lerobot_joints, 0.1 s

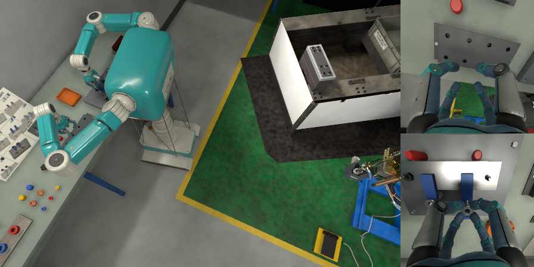R joints 84 19 -71 102 84 -93 66, 343 18 101, -1 0 -100, 84 54 -1, 17, tips 0 -15 122, 15 0 122, 0 15 122, -15 0 122. L joints 58 85 -52 127 -86 87 10, 358 344 138, 1 -1 -100, 71 -71 1, 40, tips 0 26 123, 27 0 123, 0 -27 123, -27 0 123. Torso joints 457. Base. Camera -459 717 1298, 9 -39 -92, -98 -20 -1
{"right_j1.pos": 83.6, "right_j2.pos": 19.4, "right_j3.pos": -71.3, "right_j4.pos": 102.5, "right_j5.pos": 84.2, "right_j6.pos": -92.6, "right_j7.pos": 65.7, "right_grip.pos": 13, "right_thumb_x.pos": 0.0, "right_thumb_y.pos": -15.1, "right_thumb_z.pos": 121.9, "right_index_x.pos": 15.0, "right_index_y.pos": 0.0, "right_index_z.pos": 122.0, "right_middle_x.pos": 0.0, "right_middle_y.pos": 15.0, "right_middle_z.pos": 122.2, "right_ring_x.pos": -15.4, "right_ring_y.pos": 0.0, "right_ring_z.pos": 122.2, "left_j1.pos": 57.6, "left_j2.pos": 85.5, "left_j3.pos": -51.8, "left_j4.pos": 126.7, "left_j5.pos": -85.5, "left_j6.pos": 87.4, "left_j7.pos": 10.0, "left_grip.pos": 31, "left_thumb_x.pos": 0.0, "left_thumb_y.pos": 26.4, "left_thumb_z.pos": 122.9, "left_index_x.pos": 26.7, "left_index_y.pos": 0.0, "left_index_z.pos": 122.9, "left_middle_x.pos": 0.0, "left_middle_y.pos": -26.6, "left_middle_z.pos": 123.3, "left_ring_x.pos": -26.8, "left_ring_y.pos": 0.0, "left_ring_z.pos": 123.4, "t1.pos": 457.0, "forward.pos": 0.0, "left.pos": 0.0, "turn_left.pos": 0.0}

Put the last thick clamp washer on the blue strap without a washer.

{"right_j1.pos": 83.1, "right_j2.pos": 19.3, "right_j3.pos": -71.8, "right_j4.pos": 102.5, "right_j5.pos": 83.7, "right_j6.pos": -92.2, "right_j7.pos": 65.6, "right_grip.pos": 1, "right_thumb_x.pos": 0.0, "right_thumb_y.pos": -8.6, "right_thumb_z.pos": 119.0, "right_index_x.pos": 5.0, "right_index_y.pos": 0.0, "right_index_z.pos": 117.0, "right_middle_x.pos": 0.0, "right_middle_y.pos": 4.7, "right_middle_z.pos": 117.4, "right_ring_x.pos": -5.4, "right_ring_y.pos": 0.0, "right_ring_z.pos": 117.3, "left_j1.pos": 57.6, "left_j2.pos": 85.5, "left_j3.pos": -51.8, "left_j4.pos": 126.7, "left_j5.pos": -85.5, "left_j6.pos": 87.4, "left_j7.pos": 10.0, "left_grip.pos": 32, "left_thumb_x.pos": 0.0, "left_thumb_y.pos": 26.3, "left_thumb_z.pos": 122.8, "left_index_x.pos": 26.1, "left_index_y.pos": 0.0, "left_index_z.pos": 123.3, "left_middle_x.pos": 0.0, "left_middle_y.pos": -26.8, "left_middle_z.pos": 123.4, "left_ring_x.pos": -26.9, "left_ring_y.pos": 0.0, "left_ring_z.pos": 123.3, "t1.pos": 457.0, "forward.pos": 0.0, "left.pos": 0.0, "turn_left.pos": 0.0}
